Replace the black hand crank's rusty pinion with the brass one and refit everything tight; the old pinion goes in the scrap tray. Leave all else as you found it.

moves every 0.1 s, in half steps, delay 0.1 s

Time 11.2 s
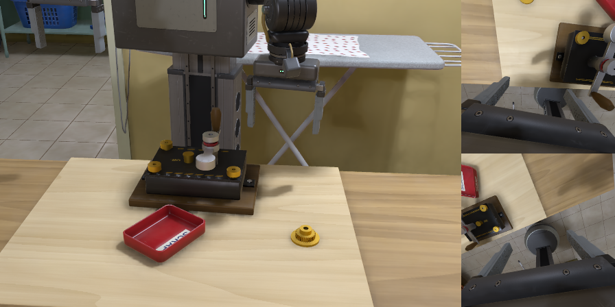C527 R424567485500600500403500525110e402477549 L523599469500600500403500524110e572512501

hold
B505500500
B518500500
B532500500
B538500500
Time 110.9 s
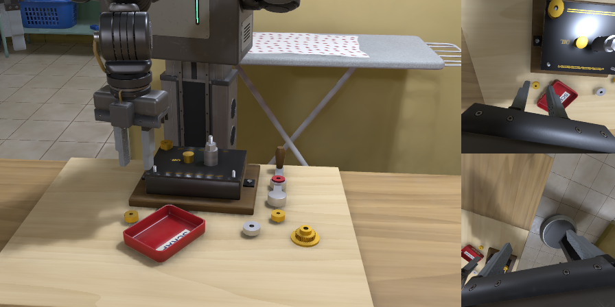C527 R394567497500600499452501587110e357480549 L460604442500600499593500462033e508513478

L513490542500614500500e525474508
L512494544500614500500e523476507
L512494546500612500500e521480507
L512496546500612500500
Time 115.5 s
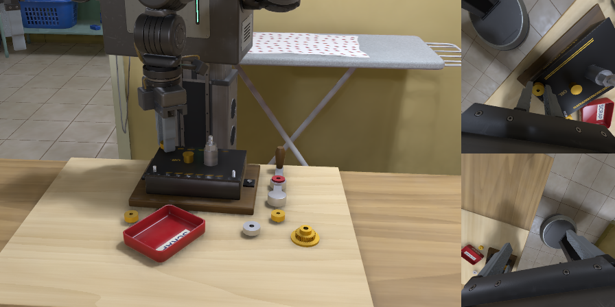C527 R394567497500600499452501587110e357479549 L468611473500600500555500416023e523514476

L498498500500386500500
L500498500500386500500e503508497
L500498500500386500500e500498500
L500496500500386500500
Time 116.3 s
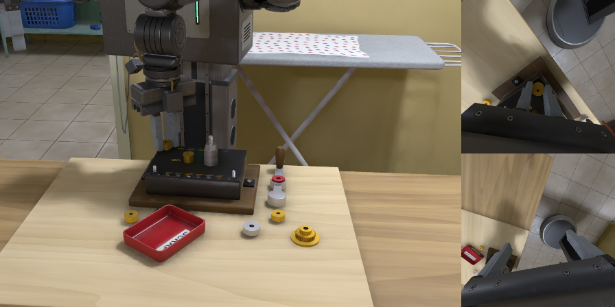C527 R394567497500600499452501587110e357479549 L468611473500600500576500564023e525518474

L500496500500386500500e498502500
L500498502500386500500
L500498502500386500500e495486505
L500498502500386500500
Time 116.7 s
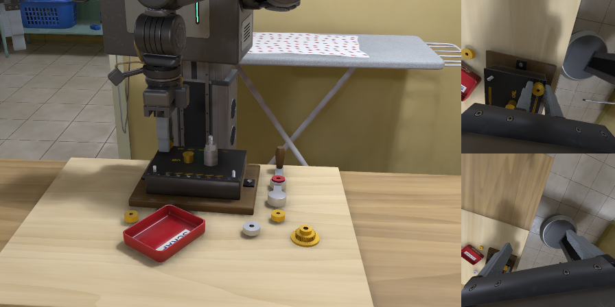C527 R394567497500600499452501587110e357479548 L468611473500600500503500600023e525520473

L500498502500386500500e500498502
L500496502500388500500
L500496502500394500500
L500498502500434500500
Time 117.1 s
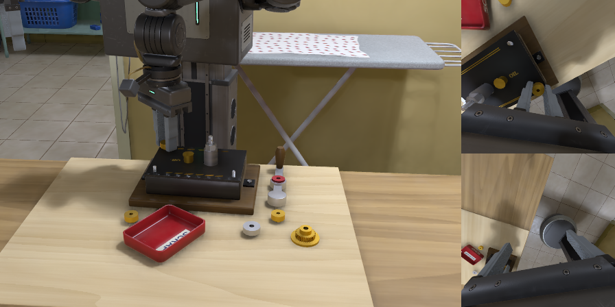C527 R394567497500600499452501587110e357480549 L468611473500600500427500569023e525520473

L500498502500476500500
hold
hold
L500498502500500500510
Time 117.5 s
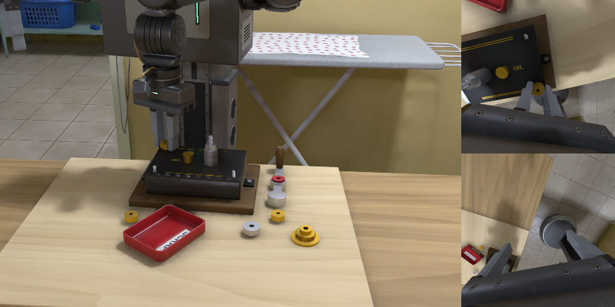C527 R394567497500600499452501587110e357480549 L468611473500600500415500553023e525522473

L500498502500500500507
L500498500
hold
L500500500500508500500
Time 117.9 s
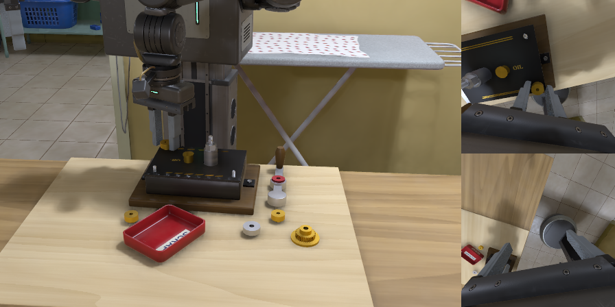C527 R394567497500600499452501587110e357480549 L468611473500600500415500553030e525521473

L500500500500548500500
L500500500500590500500e495484505
L500498500500610500500
L500498500500614500500
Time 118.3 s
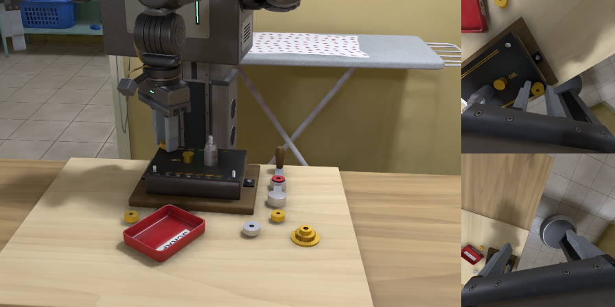C527 R394567497500600499452501587110e357480549 L468611473500600500446500584030e525520473

L500500500500616500500e494484507
L500500500500614500500
L500500502500612500500
L500500500500614500500e494482507
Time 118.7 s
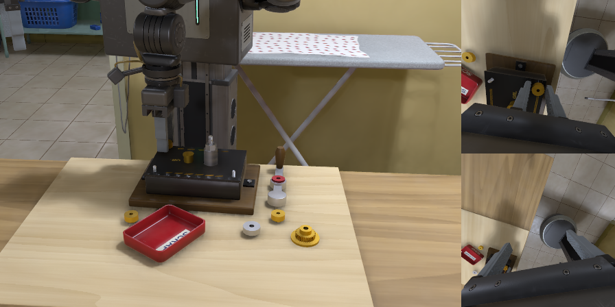C527 R394567497500600499452501587110e357480549 L468611473500600500527500596030e524517475

L502500500500614500500
L500498500500614500500
L500498500500616500500
L500500500500616500500e492480508
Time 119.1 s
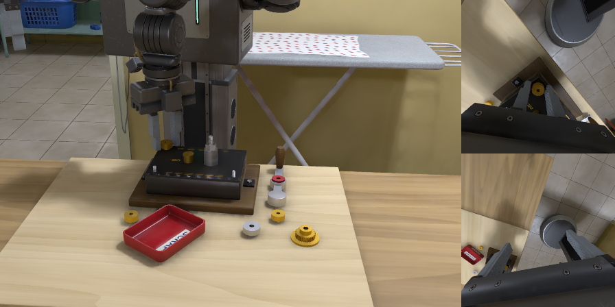C527 R394567497500600499452501587110e357480549 L468611473500600500585500553030e523513476

L500500500500614500500
L500500500500614502500
L500500500500614502500
L502500500500612500500e489482510
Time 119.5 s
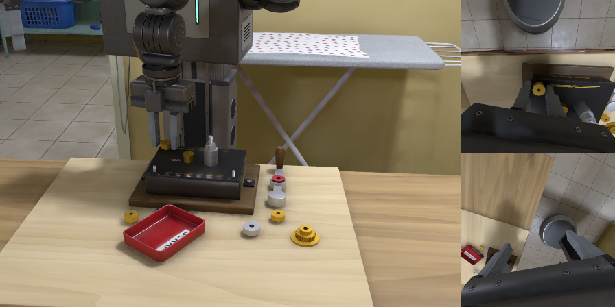C527 R394567497500600499452501587110e357479549 L468611473500600500592500460030e521510477

L500500500500614500500
L500498500500616500500
L500498502500614500500e492484508
L500500500500614500500e497492503
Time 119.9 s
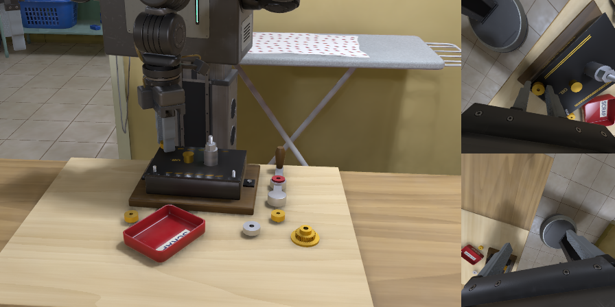C527 R394567497500600499452501587110e357480549 L468611473500600500531500405030e520507479

L500500500500614500500
L500500500500614500500
L500500500500614500500e502502499
L500500502502614500500e508510494
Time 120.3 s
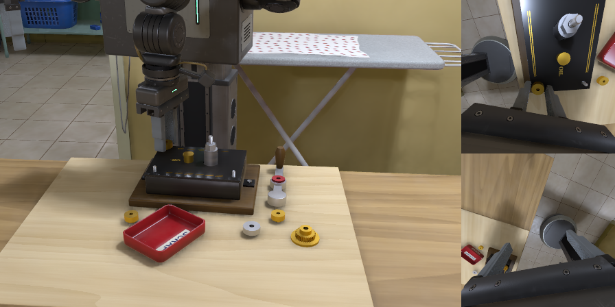C527 R394567497500600499452501587110e357479549 L468611473500600500449500414030e518505480

L502500500502614500500
L500500500500612500500
L500500500500612500500
L500500502500606500470
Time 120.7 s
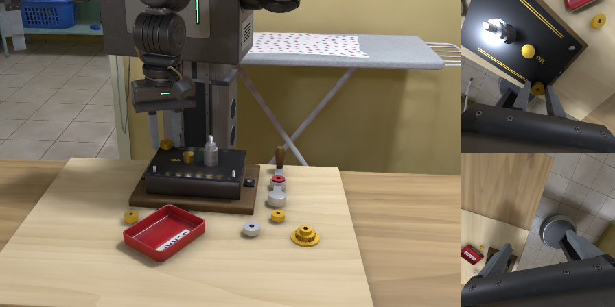C527 R394567497500600499452501587110e357479549 L468611473500600500402500481030e518505480

L500498500500568500500
hold
hold
hold
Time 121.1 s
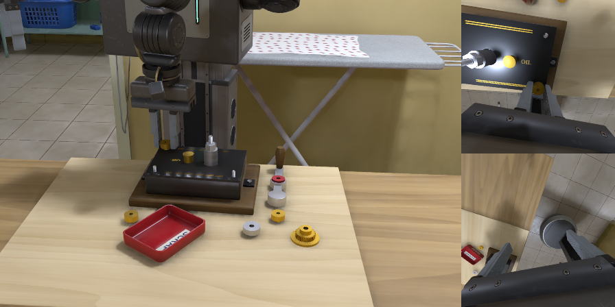C527 R394567497500600499452501587110e357479549 L468611473501600500402500522022e517503481

hold
L498500500500492502500
L498500500500454500500
L498500500500410500500e507508496
L500500500500388500500
